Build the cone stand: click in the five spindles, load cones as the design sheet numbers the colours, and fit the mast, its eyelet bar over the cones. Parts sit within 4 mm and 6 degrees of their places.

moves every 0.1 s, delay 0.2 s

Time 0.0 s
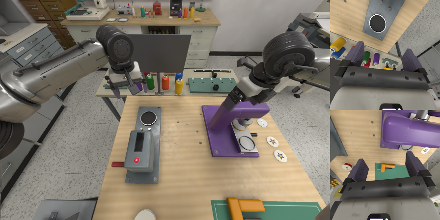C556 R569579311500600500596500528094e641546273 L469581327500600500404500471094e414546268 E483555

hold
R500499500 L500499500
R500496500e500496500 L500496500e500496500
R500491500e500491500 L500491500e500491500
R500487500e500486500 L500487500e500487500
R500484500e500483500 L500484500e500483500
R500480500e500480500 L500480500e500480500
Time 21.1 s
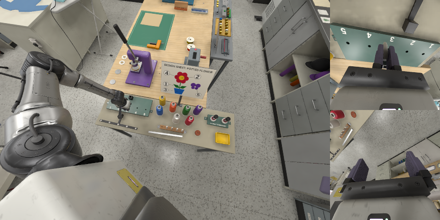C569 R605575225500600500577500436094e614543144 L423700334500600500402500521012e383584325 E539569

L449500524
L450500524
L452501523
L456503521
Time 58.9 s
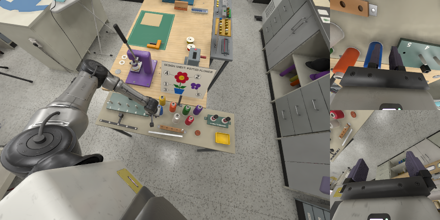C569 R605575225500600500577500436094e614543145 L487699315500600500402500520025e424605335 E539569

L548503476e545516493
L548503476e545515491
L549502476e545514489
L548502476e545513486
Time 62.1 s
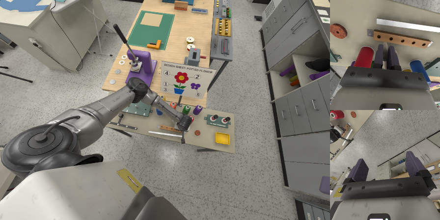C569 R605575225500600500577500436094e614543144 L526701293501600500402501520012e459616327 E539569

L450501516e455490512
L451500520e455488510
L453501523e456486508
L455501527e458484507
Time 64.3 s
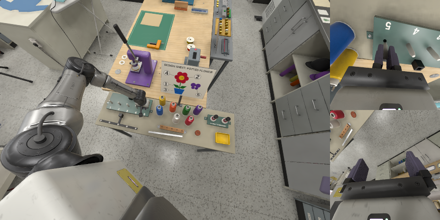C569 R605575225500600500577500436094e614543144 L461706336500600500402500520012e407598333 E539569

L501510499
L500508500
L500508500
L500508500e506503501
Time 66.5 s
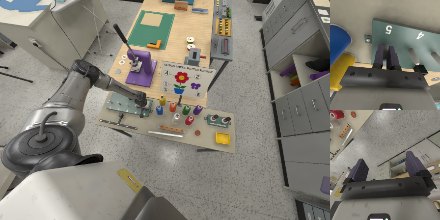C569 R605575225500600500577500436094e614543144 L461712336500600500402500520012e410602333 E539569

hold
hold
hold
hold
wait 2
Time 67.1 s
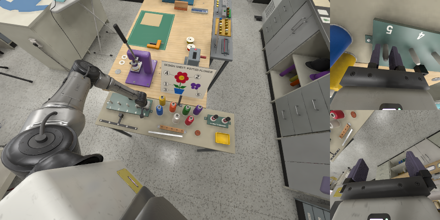C569 R605575225500600500577500436094e614543144 L461712336500600500402500520025e411602333 E539569

hold
L499489500500500500518
L500476500
L502462500
L507454500501500500500e485475503
L520454499503500499500e495478505
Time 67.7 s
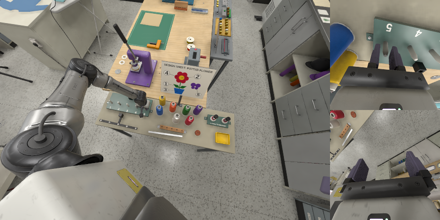C569 R605575225500600500577500436094e614543144 L461705336500600500402500520025e406596334 E539569

L533460499504500499500e508487507
L545475498506500499500e524499509
L552488498508500499500e537508510
L556497497508500498500e544513508
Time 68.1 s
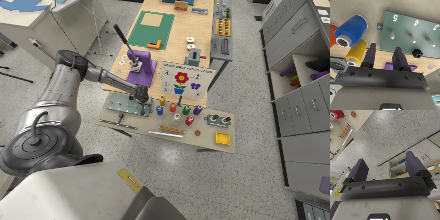C569 R605575225500600500577500436094e614543144 L472686336501600505402500520043e409591336 E539569

L556501498508500498500e547515505
L556503498508500498500e549514503
L556503498508500498500
L556502498509500498500
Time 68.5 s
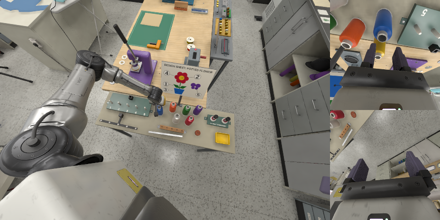C569 R605576225500600500577500436094e614543145 L495686335504598517402500520043e429597339 E539569

L555502497509500498500
L555502497508500498500e551511491
L555501498508500498500e552508488
L554501498508500499500e550508485
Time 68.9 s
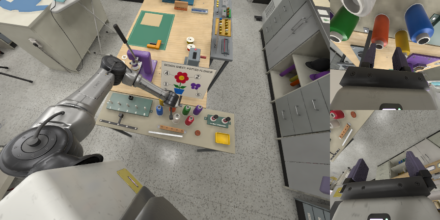C569 R605575225500600500577500436094e614543145 L520686334506595530402500520043e451602336 E539569

L550502497508500499500e547509482
L537503498506500499500e534507485
L524504499504501499500
L511504500502501499500
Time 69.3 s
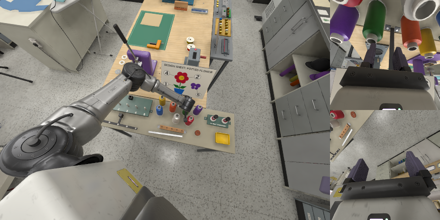C569 R605575225500600500577500436094e614543145 L542687333508591540402500520043e470606329 E539569

hold
hold
hold
hold
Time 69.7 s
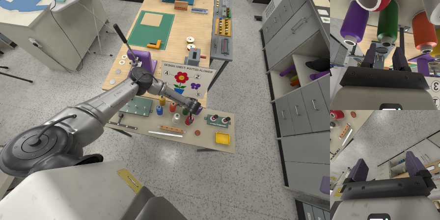C569 R605575225500600500577500436094e614543144 L546688333509590543402500520043e473606328 E539569

L500505503
L500510505
L501512505
L501510505
L500506503
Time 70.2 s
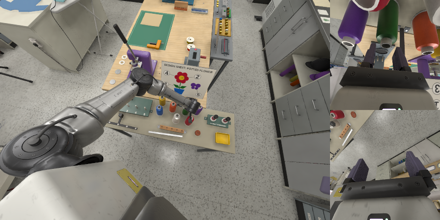C569 R605575225500600500577500436094e614543144 L546691334509590542402500520043e473608326 E539569

hold
hold
L500500500500500500495
hold
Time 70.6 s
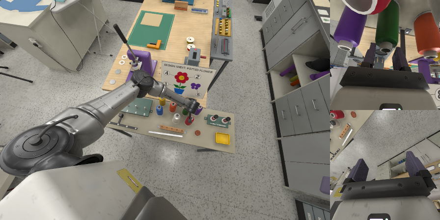C569 R605575225500600500577500436094e614543144 L547693335509590542402500520043e473609326 E539569

hold
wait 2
L500500501500500500495
hold
L500500500500500500495
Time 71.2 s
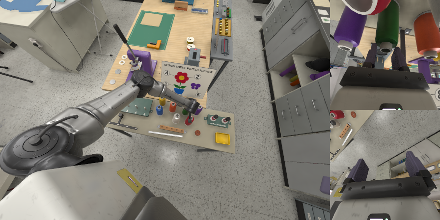C569 R605575225500600500577500436094e614543144 L547693335509590542402500520034e473609326 E539569

hold
L500500500500500500495
L500500500
hold
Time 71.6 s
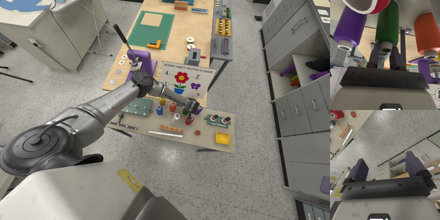C569 R605575225500600500577500436094e614543144 L547693335509590542402500520026e473609326 E539569

hold
L500500500500500500495
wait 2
L493492498
L485482495500499500500
L478469495500498500500e480481518
L478458494500497500500e478475520
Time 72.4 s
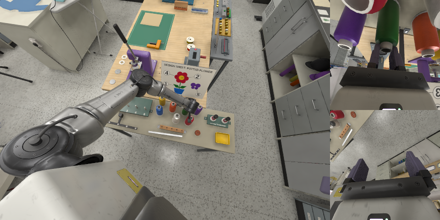C569 R605575225500600500577500436094e614543144 L543689334509590543402500520026e470607328 E539569

L484449497500495500500e482472518
L490445499500493500500e487472515
L487446502500492500500e486474513
L476452504500491501500e477476513
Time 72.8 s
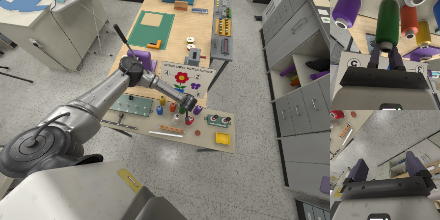C569 R605575225500600500577500436094e614543144 L536669332506590543401501513026e462596336 E539569

L461467506500491501500e466481512
L451482508500491500500e457487510
L445495508500492500500e451492507
L445502509500492500500
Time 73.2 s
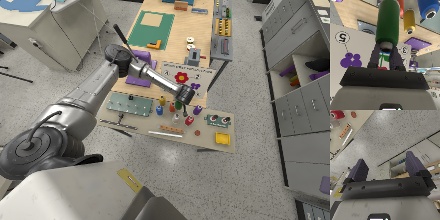C569 R605575225500600500577500436094e614543144 L521655334500590543400500500026e448588341 E539569

L445506509500493500500
L444506508500493501500
L444506508500493501500e450495494
L445506509500493500500e451491492
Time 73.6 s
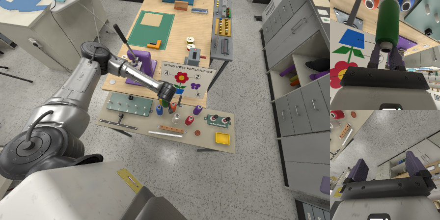C569 R605575225500600500577500436094e614543144 L497656338496590543401500489026e426587341 E539569

L444506508500493500500
L444505508500493500500
L444506508500493500500
L444506509500493501500
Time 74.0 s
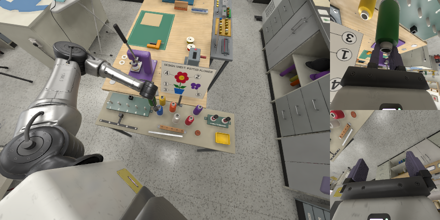C569 R605575225500600500577500436094e614543144 L473659342491590543402500479026e404583336 E539569

L444506508500494501500
L445506508500493500500
L445506508500493500500
L445505509500493500500
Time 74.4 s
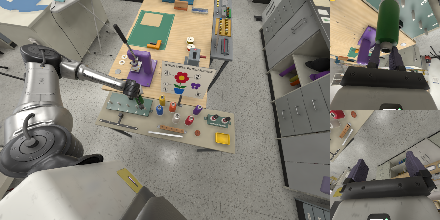C569 R605575225500600500577500436094e614543144 L449662345487590541405500469026e384579327 E539569

L444505508500493500500
L444505508500493500500
L444506508500493500500
L445506508500494500500
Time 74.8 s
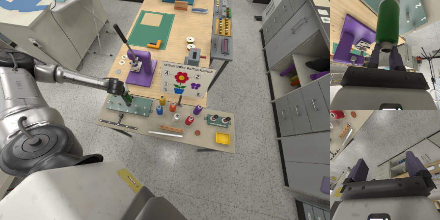C569 R605575225500600500577500436094e614543144 L424664349483590540409500460026e370572315 E539569

L445505508500494501500
Re500499500 L445505508500493501500e484490479
L446507508500493500500
L452509507500494500500
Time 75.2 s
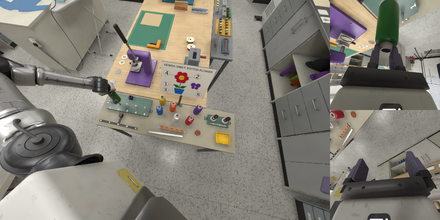C569 R605575225500600500577500436094e614543144 L400667353478590538413500451026e362566306 E539569

L467513504500496500500
L484516502500498500500
L496511501
hold
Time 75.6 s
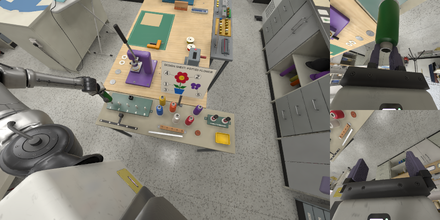C569 R605575225500600500577500436094e614543144 L386673355477590536416500446026e361566304 E539569

L500499500
hold
hold
hold
hold
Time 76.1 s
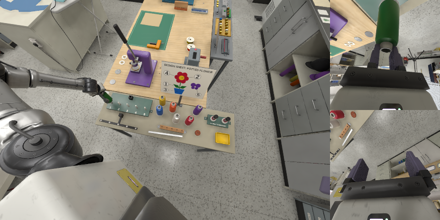C569 R605575225500600500577500436094e614543144 L385674355476590536416500445026e361566305 E539569

hold
hold
L500500501
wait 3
L500507499
L500514499
L500519499
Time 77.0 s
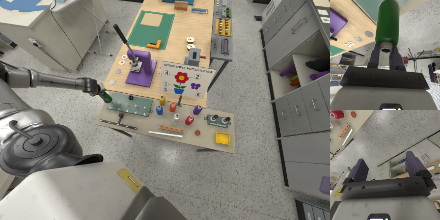C569 R605575225500600500577500436094e614543144 L385674355476590536416500445026e362567306 E539569

L499520500
L500521500
L501518500
L500514500
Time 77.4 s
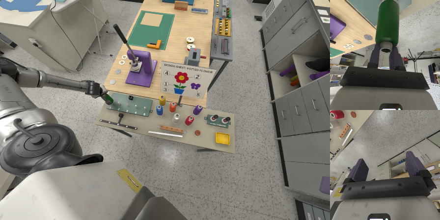C569 R605575225500600500577500436094e614543144 L385683355476590536416500446026e366571311 E539569

L499509499
L500504500
hold
hold
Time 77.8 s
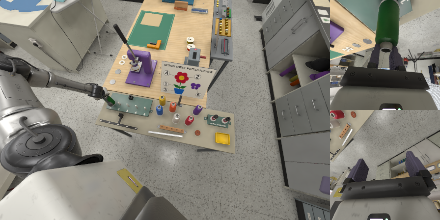C569 R605575225500600500577500436094e614543144 L385688355476590536416500445026e369574314 E539569

L500500500500500500517
hold
hold
hold
hold
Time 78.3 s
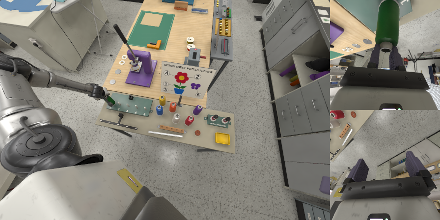C569 R605575225500600500577500436094e614543144 L385688355476590536416500445032e369574314 E539569

hold
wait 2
L500488500
L503478500501501500500
L515479500503507499500
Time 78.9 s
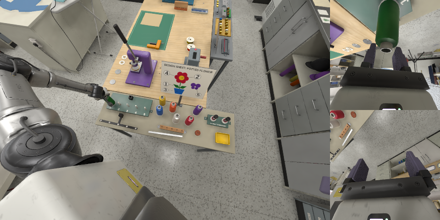C569 R605575225500600500577500436094e614543144 L385688355476590536416500446043e367572313 E539569

L529487500505513499500
L538495500506516499500
L540500501506517498500
L541502501506518498500
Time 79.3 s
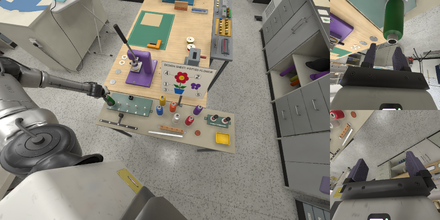C569 R605575225500600500577500436094e614543144 L394680355482588544410503457043e366571311 E539569

L541502500506518498500
L540502499507518498500
L540502499507518498500
L541502500506518498500
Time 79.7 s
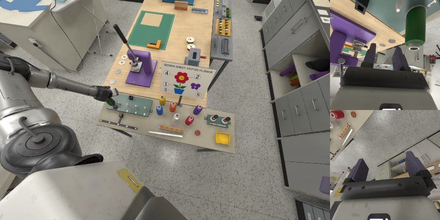C569 R605575225500600500577500436094e614543144 L411681355498584554402509483043e370574315 E539569

L541501500506518498500
L541501499507518498500e516510513
L540502499507517498500
L541501500507517498500
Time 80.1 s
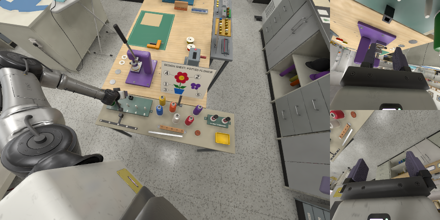C569 R605575225500600500577500436094e614543144 L429681355516578560401512511043e376579320 E539569

L540502498506518498500
L541502498506518498500
L541502498506518498500
L541501498507518498500e520511511
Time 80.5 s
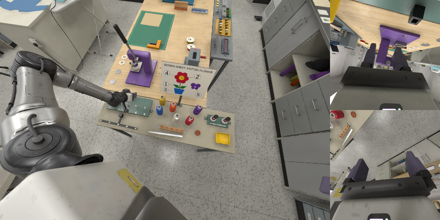C569 R605575225500600500577500436094e614543144 L447682354534571561408512537043e383584325 E539569

L540501498507518499500e521510511
L540501499507518499500e521510510
L540502498506517498500e520512508
L540502497506517498500e521511508
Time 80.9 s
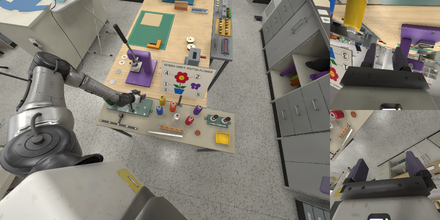C569 R605575225500600500577500436094e614543144 L464683353552564556422509562043e392589329 E539569

L540501496506518498500e521509508
L539501497506518498500
L536502498506516498500
L527503498504512499500
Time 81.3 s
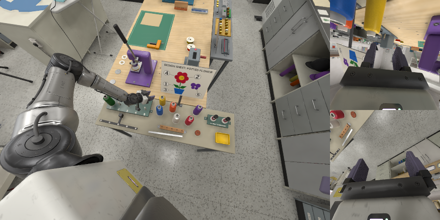C569 R605575225500600500577500436094e614543144 L482683352567558546441504581043e401593333 E539569

L517504498503508499500
L508502499
hold
hold
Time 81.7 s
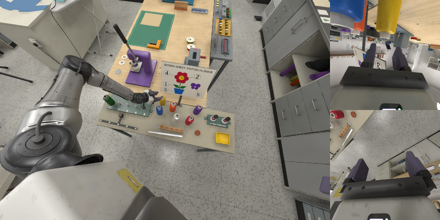C569 R605575225500600500577500436094e614543144 L492685351575554538455500589043e406597333 E539569

L500500500
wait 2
L505504502
L510508505
L513510506
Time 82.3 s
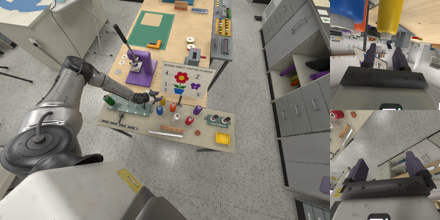C569 R605575225500600500577500436094e614543144 L493685351575554538455500589043e406597333 E539569

L512510506e517507503
L512510505
L511508505
L505505503
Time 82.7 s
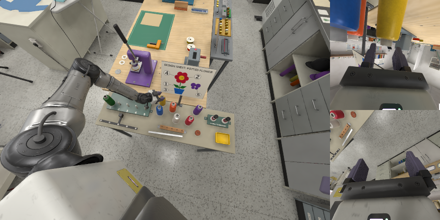C569 R605575225500600500577500436094e614543144 L499690354575553538455500589043e413601334 E539569

hold
L500500501
L500500500500500500495
hold
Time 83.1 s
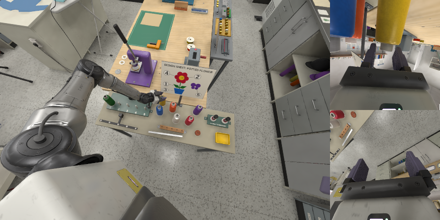C569 R605575225500600500577500436094e614543144 L500691355575554538455500589043e415602334 E539569

hold
hold
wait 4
L500500500500500500495
hold
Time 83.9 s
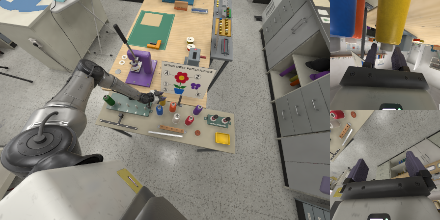C569 R605575225500600500577500436094e614543144 L500691355575554538455500589038e415602334 E539569

L500500500500500500495
hold
L500500500500500500495
hold
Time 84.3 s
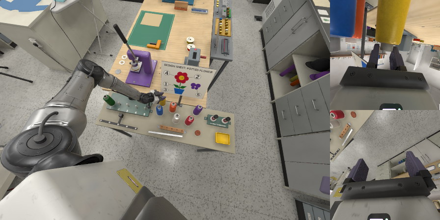C569 R605575225500600500577500436094e614543144 L500691355575554538455500589028e415602334 E539569

L500500500500500500495
hold
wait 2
L493493499
L484486497
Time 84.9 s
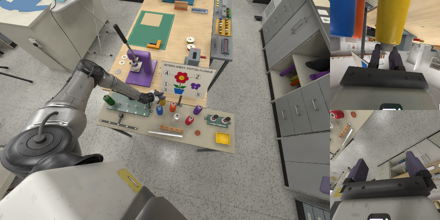C569 R605575225500600500577500436094e614543144 L500691355575554538455500589024e415602334 E539569

L472480496
L464477494
L458475493
L456474493e458474487
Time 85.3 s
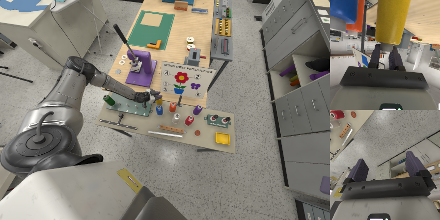C569 R605575225500600500577500436094e614543144 L489683353575554538455500589024e403595333 E539569

L455475493500499500500e459474484
L455477493500498500500e460475481
L453480494500495500500
L452482497500491500500
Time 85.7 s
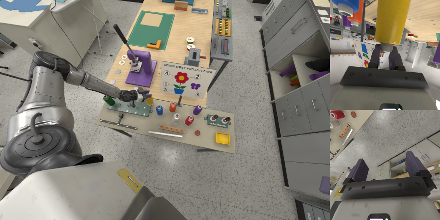C569 R605575225500600500577500436094e614543144 L470673350574554539453500588024e385584326 E539569

L452488499500487500500
L454493500500484500500
L458496502500483500500
L461499503501482500500
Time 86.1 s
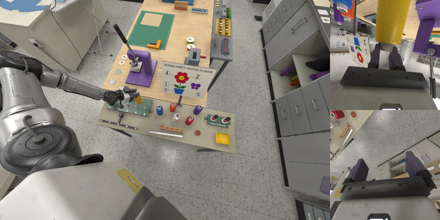C569 R605575225500600500577500436094e614543144 L449667349566554552438500579024e371576316 E539569

L463500503501482500500
L464500502500482500500
L463500502500482500500
L463500502500483500500
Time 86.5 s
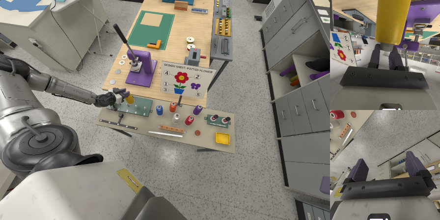C569 R605575225500600500577500436094e614543144 L433666350550554568419500559024e367572312 E539569

L463500502500483500500
L462500502500482500500
L464502501500483500500
L468504501500485500500
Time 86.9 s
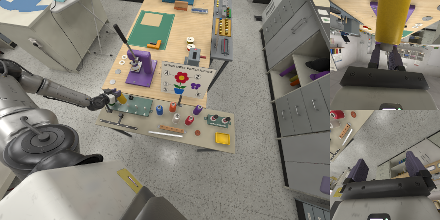C569 R605575225500600500577500436094e614543144 L416667351531554579407500536024e364570309 E539569

L478510501500490500500
L489515500500495500500
L498511500500498500500
hold
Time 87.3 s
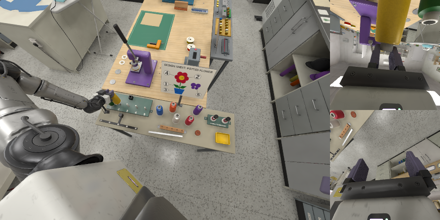C569 R605575225500600500577500436094e614543144 L406671351518554582402500521024e365571310 E539569

hold
hold
hold
L500507501
L500515502
